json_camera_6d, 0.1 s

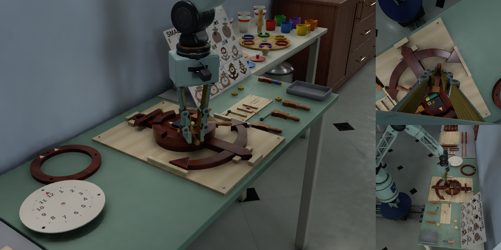R 19 23 1214, 2 89 46, -96 14 -23, 23. Base. Camera 657, -1 -89 -46
{"arm": {"position": [0.019, 0.023, 1.214], "rotation": [0.268, 0.440, -0.857, -0.963, 0.137, -0.230], "gripper": 0.023}, "base": [0.000, 0.000, 0.000]}

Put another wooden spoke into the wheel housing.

{"arm": {"position": [0.019, 0.025, 1.215], "rotation": [0.268, 0.442, -0.856, -0.963, 0.136, -0.231], "gripper": 0.000}, "base": [0.000, 0.000, 0.000]}
